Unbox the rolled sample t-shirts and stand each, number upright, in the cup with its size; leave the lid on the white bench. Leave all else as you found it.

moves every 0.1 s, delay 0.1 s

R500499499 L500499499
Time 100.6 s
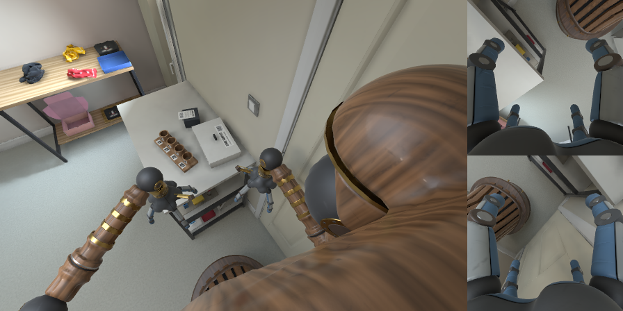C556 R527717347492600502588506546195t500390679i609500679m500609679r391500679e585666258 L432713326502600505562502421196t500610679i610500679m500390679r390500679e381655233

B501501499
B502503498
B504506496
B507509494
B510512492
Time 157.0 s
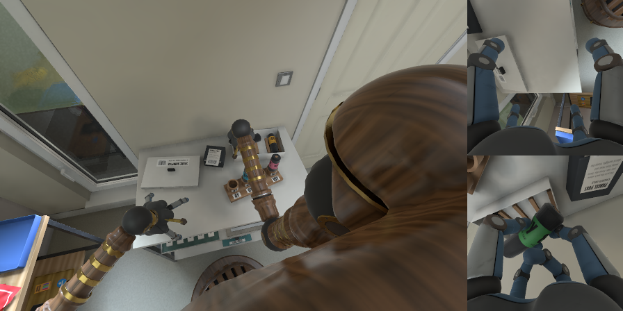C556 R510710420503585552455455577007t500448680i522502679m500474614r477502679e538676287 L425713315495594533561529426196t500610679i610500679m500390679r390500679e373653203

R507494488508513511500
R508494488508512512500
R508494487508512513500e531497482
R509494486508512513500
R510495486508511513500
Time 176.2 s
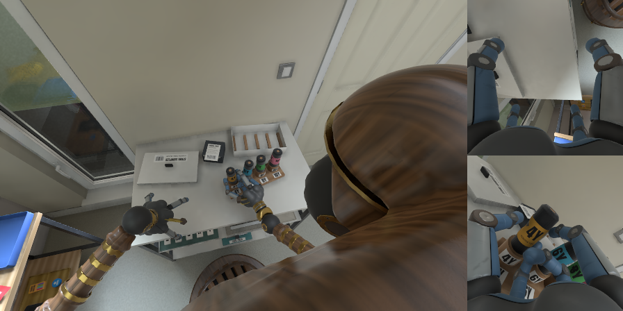C556 R505718369451502587587495549024t500431679i523500679m500474614r477500679e594657242 L424713315495594533561530426196t500610679i610500679m500390679r390500679e373652204

R511494488
R515488480
R517482475
R518478473
R516477473
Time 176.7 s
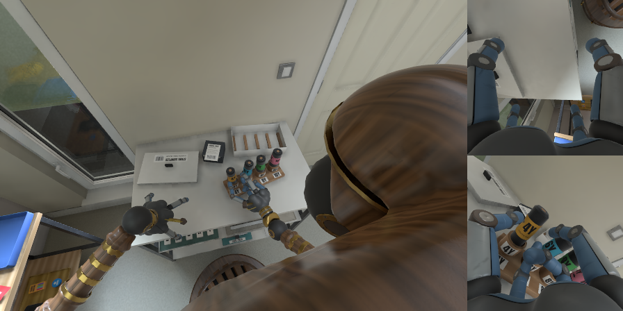C556 R511712360451502587587495549024t500431679i523500679m500474614r477500679e599651235 L424713315495594533561530426196t500610679i610500679m500390679r390500679e373652204

R512482480
R507488488
R503494494
R501498498
hold
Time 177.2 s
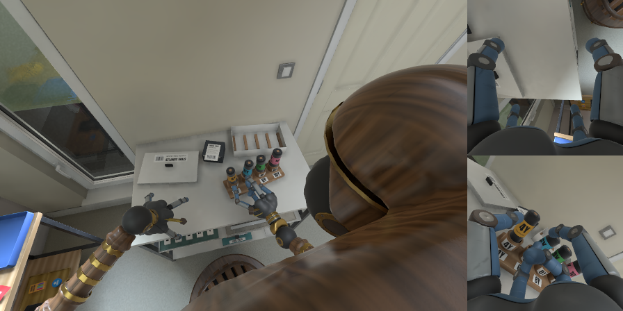C556 R516705352451502587587495549024t500431679i523500679m500474614r477500679e605642228 L424713315495594533561530426196t500610679i610500679m500390679r390500679e373652204

hold
hold
hold
hold
hold
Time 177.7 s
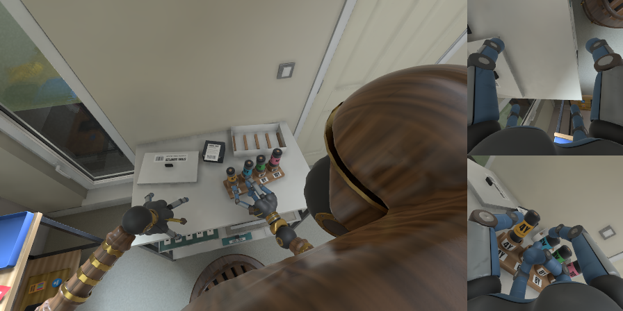C556 R516705353451502587587495549024t500431679i523500679m500474614r477500679e605642228 L424713315495594533561530426196t500610679i610500679m500390679r390500679e373652204

hold
hold
hold
hold
hold
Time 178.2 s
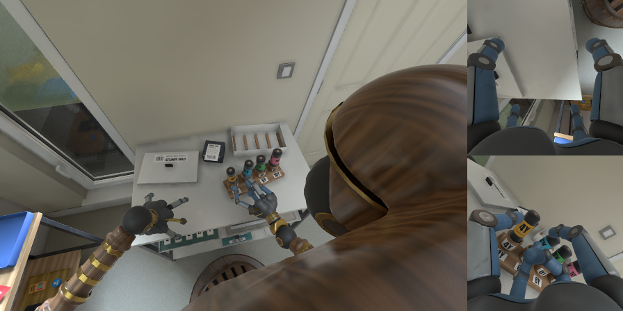C556 R516705352451502587587495549024t500431679i523500679m500474614r477500679e605642228 L424713315495594533561530426196t500610679i610500679m500390679r390500679e373652204

done
